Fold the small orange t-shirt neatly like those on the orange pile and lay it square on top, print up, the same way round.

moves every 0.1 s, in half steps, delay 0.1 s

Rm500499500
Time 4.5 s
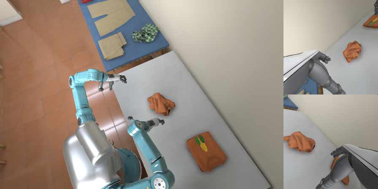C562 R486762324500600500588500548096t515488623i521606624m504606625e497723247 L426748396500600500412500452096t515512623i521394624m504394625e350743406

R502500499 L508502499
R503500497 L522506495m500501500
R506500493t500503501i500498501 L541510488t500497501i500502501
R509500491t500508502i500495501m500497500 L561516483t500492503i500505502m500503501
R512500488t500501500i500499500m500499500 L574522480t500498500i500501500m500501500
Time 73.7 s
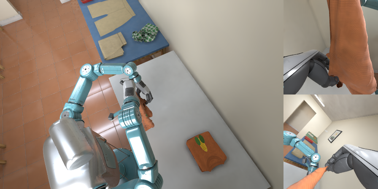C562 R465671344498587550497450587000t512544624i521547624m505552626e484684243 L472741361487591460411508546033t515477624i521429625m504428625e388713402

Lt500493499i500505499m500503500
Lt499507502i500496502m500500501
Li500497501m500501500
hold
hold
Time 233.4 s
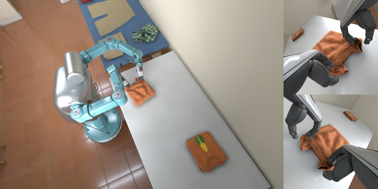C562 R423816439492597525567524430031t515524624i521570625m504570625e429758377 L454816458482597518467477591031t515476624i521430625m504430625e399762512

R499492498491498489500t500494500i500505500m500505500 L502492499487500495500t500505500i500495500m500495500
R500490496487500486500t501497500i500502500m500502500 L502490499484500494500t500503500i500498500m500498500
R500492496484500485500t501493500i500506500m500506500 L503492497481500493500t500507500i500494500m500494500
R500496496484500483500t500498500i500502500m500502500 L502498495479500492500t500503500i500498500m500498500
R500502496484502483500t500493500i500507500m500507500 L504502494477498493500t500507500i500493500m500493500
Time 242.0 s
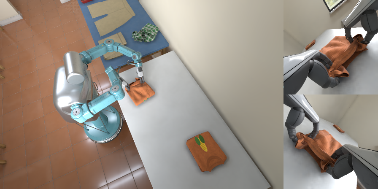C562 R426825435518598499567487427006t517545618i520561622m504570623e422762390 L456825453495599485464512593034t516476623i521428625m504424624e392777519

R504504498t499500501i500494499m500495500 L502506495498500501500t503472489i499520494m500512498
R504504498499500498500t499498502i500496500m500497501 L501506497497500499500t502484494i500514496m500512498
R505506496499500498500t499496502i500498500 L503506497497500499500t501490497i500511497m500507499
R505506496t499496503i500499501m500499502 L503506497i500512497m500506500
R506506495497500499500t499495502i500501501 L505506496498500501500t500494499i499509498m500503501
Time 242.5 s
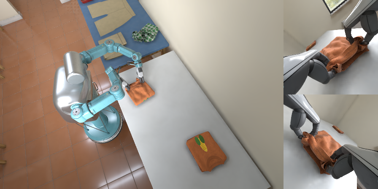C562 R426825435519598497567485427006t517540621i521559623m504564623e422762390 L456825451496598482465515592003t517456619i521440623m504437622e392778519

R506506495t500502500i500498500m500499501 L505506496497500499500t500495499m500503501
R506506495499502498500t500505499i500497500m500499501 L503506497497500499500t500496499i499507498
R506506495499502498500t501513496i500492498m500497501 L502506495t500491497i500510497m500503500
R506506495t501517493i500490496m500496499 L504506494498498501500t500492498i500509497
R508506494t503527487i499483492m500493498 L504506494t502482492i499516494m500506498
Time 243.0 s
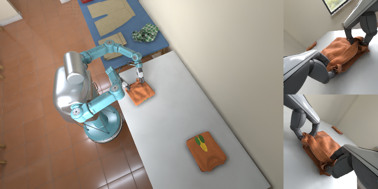C562 R427825434520598495566483427003t516539622i521556624m504559623e422762390 L457825450496598481465517592002t517458621i521442624m504440623e392778518

R508506494t503529485i499481491m500492497 L504506494t503474487i499521491m501508497
R507504492m500493498 L504506494t503474486i499521490m501508497
R507506492t504529484i501480491m500493498 L506506493t504473486i501522490m501508497
Rt505530484 L504506494
Ri503479491m501493498 Lt504473485i500523489m500509497
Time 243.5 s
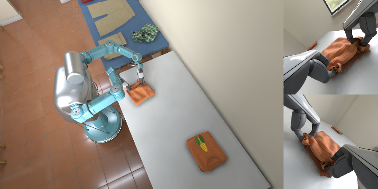C562 R429825432521598495566483427001t515540622i517556623m504556622e423762389 L458825448496598480464517592000t517457621i520442625m505442623e393779517

L501506497t503472485i499524489
R504506498t504531484i501478490
Rm500492498
Rm500492497 Li498524488m500509496
Rt504532483 Lt503471484
Ri501477490m500492497
hold
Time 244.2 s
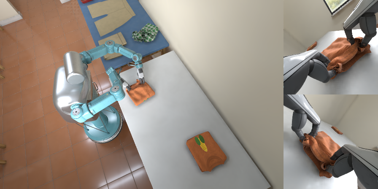C562 R429825432521598495566483427000t516540623i519556624m504555623e423761389 L458825448496598480464518592000t518457622i523442625m504443623e393779517

Ri501477489
Rt504534482m501492497
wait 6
R502504499 L502504499
R504502498501500502500 L502500499503500501500
R503496497m500491496 L501496497
R503490497503500503500 L501490497503502501500
R503486497503498503500e506482489 L501484497505502502500i497525488
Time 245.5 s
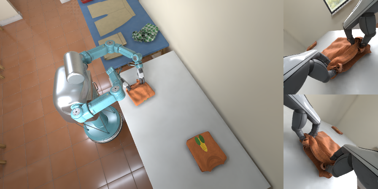C562 R429824432520598496566483427000t516540623i519555625m505555623e423761388 L458824448496598481464516592000t518457622i523442625m503444623e393778517

R503482497503498503500i500477488 L503480497
R501480497503500503500 L503480497503500501500i497525488
R501480497503500503500 L501482497503500503500t503471484m501508497
R501482497503500503500 L501482497505500502500
R501484497 L501484497
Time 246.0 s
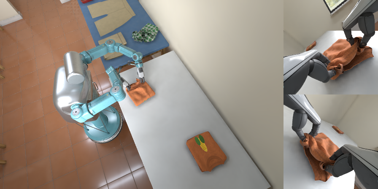C562 R429820431517599499567488427000t517539623i521555625m505555623e425757385 L458820447494599485465512593000t517457622i522442625m503445623e395775516

R502488499501500502500 L501488497503500501500t503470484i497526488m501508496
R502492499501500502500 L502492499
hold
Lt503469483m501509496
L500500500i497527487
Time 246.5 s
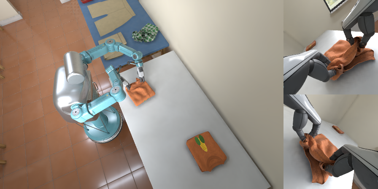C562 R430817431516599500567490427000t517539623i521555625m505555623e426755384 L458817447494599487464510593000t518457622i522442626m504445623e396773515

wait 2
Lm500510495
R500500500 L500500500t503468482
R499496498 L502496499
R501492497503500501500 L501492497503502501500
R503490497 L501490497i498528486
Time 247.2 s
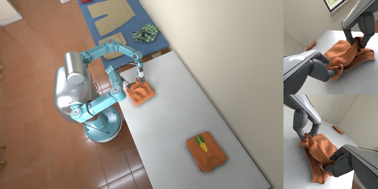C562 R429816431516599500567490427000t517539623i521555625m505555623e426755384 L459816447494599487464510593000t517457623i521442626m503446624e396773515

R502488495503498501500 L503488497503500501500
R500484496503498501500 L503484497
R502482495502500504500 L505482496503500501500
R502484495502500504500 L505482496
R502484495 L505484496503500501500
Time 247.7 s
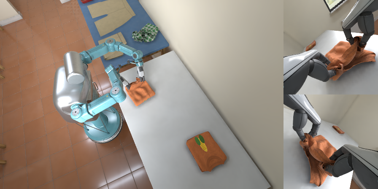C562 R430813430514599503568492427000t517539623i521555625m505555623e427753381 L459813446493599489465508593000t517457623i521442626m503446624e397770514

R502486495503500501500 L503486497503500501500
R502488495 L501488497503500501500
R501492497501500502500 L501492497
R500494500501500502500
R500498500 L500498500
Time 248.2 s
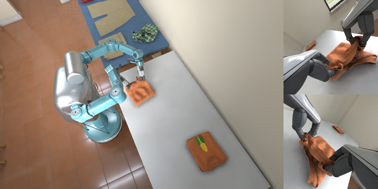C562 R430809429513599504568494427000t517539623i521555625m505555623e427751378 L460809445492599491465505593000t517457623i521442626m503446624e399768512

hold
hold
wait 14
R500504500
R501508502
R501512502500498500500
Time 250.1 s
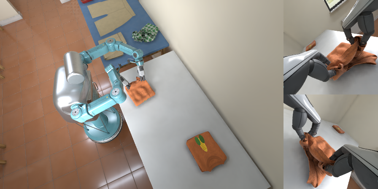C562 R430809429512599505568495427000t517539623i521555625m505555623e428751378 L460809445492599491465506593000t517457623i521442626m503446624e399768512

R499516503
R499520503500498500500
R500524504500498500500
R500524504500498500500
R500524504500498500500
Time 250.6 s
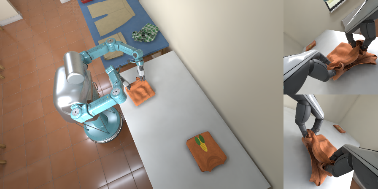C562 R430814429512599505569495428000t517539623i521555625m505555623e427753379 L460809445492599491465506593000t517457623i521442626m503446624e399768512

R502522504500498500500
R501518502500498500500e501518502
R499514503e502522499
R499510503500498500500e501522497
hold
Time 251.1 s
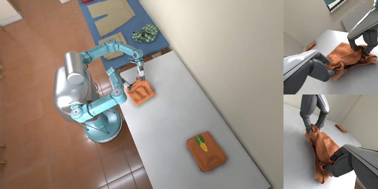C562 R430819430512599505570495429000t517539623i521555625m505555623e427758380 L460809445492599491465506593000t517457623i521442626m503446624e399768512

R500502500
hold
hold
hold
R495500504t503533483i498478489m500492496
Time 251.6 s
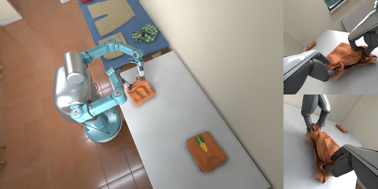C562 R430820430512599505571495430000t517539623i521555625m505555623e427759380 L460809445492599491465506593000t517457623i521442626m503446624e399768512

R493500508t501521491i499487494m500496498
R491498509t498499499i500503499m500506501
R493496508t498495501i499504501m500504502
R493494508499500498500t498488501i500510501m500510502
R494490507t498490501i500507501m500505501
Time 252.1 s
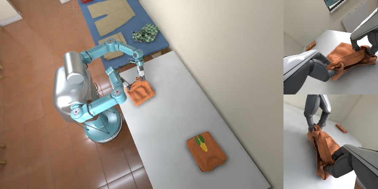C562 R428819432512599505571495430007t516537624i521559625m504559625e427759382 L460809445492599491465506593000t517457623i521442626m503446624e399768512

R494488507499498498500t499490500i500508500m500508500
R494488507499496498500t500498500i500501500m500501500e495484509
R493490508t500495500i500505500m500506500e494482511
R493492508497498499500t500498500i500502500m500502500
R494492507497498497500t500493500i500508500m500508500
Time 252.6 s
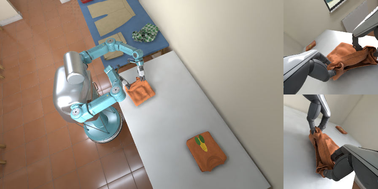C562 R427817434514599504572493431027t515526624i521567625m504568625e425756384 L460809445492599491465506593000t517457623i521442626m503446624e399768512

R493490508t500498500i500502500m500502500
R493492508499498498500t500493500i500506500m500506500e492488512
R493494510499498498500t500490500i500510500m500510500e491484513
R496496506499498498500t501485500i500515500m500514500e493492510
Ri500511500m500511500
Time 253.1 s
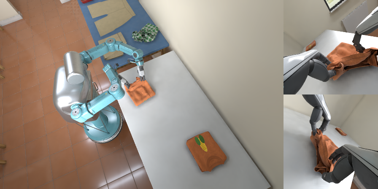C562 R425814436516599503573490432047t515516624i521578626m504578625e423754387 L460809445492599491465506593000t517457623i521442626m503446624e399768512

hold
hold
Rt500499500
hold
hold
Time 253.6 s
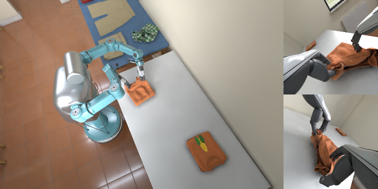C562 R425814436516599503573490433064t515507624i521586626m504586625e423753388 L460809445492599491465506593000t517457623i521442626m503446624e399768512

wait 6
R500502500497500499500
R500506500497500497500t500501500m500499500
R500510500496500495500
R502514499495500494500t500502500
R503518501492502493500i500499500
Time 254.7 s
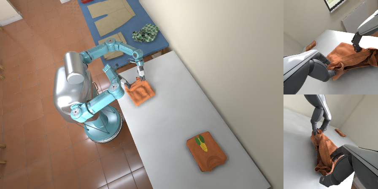C562 R425816436518598500573486433064t515507624i521586626m504586625e422754389 L460809445492599491465506593000t517457623i521442626m503446624e399768512

R503520501492502493500i500498500m500499500e486500522
R503518501494502492500
R502514499495500494500i500499500
R502512499496500495500
R500508500497500497500
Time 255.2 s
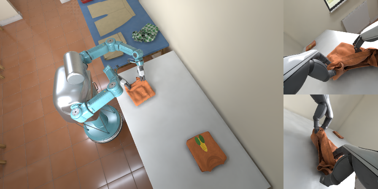C562 R426820436525597494571478433061t515508624i521585626m504585625e420755393 L460809445492599491465506593000t517457623i521442626m503446624e399768512

R500504500
hold
hold
hold
R500504500
R500506500
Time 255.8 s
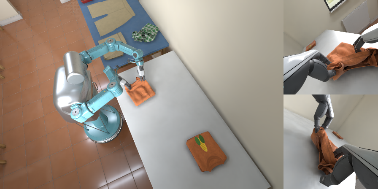C562 R426821436526596493571476433061t515508624i521585626m504585625e419756394 L460809445492599491465506593000t517457623i521442626m503446624e399768512

R501508502
R501508502
R500508500
R500508500
R498508501
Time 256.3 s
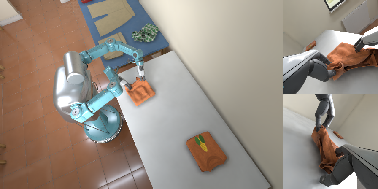C562 R426823436526596493571476433061t515508624i521585626m504585625e419757395 L460809445492599491465506593000t517457623i521442626m503446624e399768512

R500500500
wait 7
R500502500
R500504500
R500506500t500502500m500499500
R501506497t500503500i500499500
R503506497t500509500i500494500m500497500
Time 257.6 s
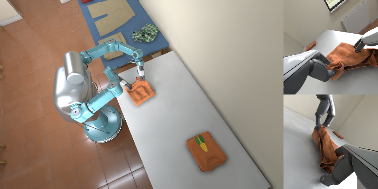C562 R426824436526596493571476433060t515510624i521585626m504585625e419757395 L460809445492599491465506593000t517457623i521442626m503446624e399768512

R506504495t501520498i500487499m500493499
R506504495t502531494i499481497m500489498
R505502496t502528493i499481496m500487497
R503502497t499491502i500502501m500500501
R505504496t498483505i501508503m500500502
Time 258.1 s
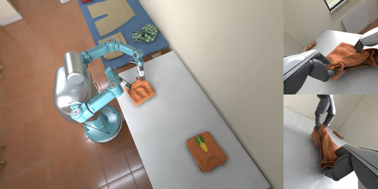C562 R427824435525596493571476433017t517537620i520566623m504574624e419757394 L460809445492599491465506593000t517457623i521442626m503446624e399768512

R506504495m500500502
R506504495t499495501i500502500
R505508496t499499501i500497500
R505506496t500501500i500497499
R505506496t500509499i500493499m500498499
